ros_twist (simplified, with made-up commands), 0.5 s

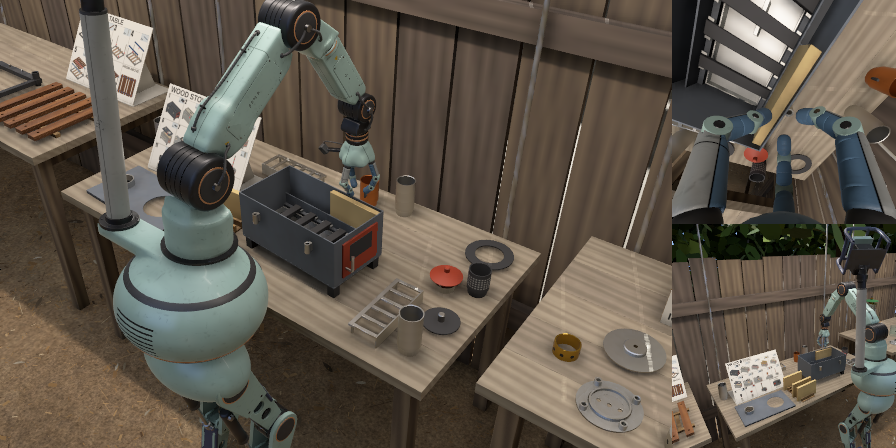R 500 -43 886, 3 0 -100, 100 -8 3, 32, tips 0 -24 146, 21 12 146, -21 12 146. Base. Camera -800 -964 1902, 65 49 -58, 61 -79 0

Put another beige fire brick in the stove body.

twist: {linear: {x: -0.002, y: 0.000, z: 0.033}, angular: {x: 0.00, y: 0.00, z: 0.00}}
gripper: {position: 0.033}
thumb: {thumb_x: 0.000, thumb_y: 0.000, thumb_z: 0.000}
index: {index_x: 0.000, index_y: 0.000, index_z: 0.000}
middle: {middle_x: 0.000, middle_y: 0.000, middle_z: 0.000}
cmd_vel: {linear: {x: 0.000, y: 0.000}, angular: {z: 0.000}}
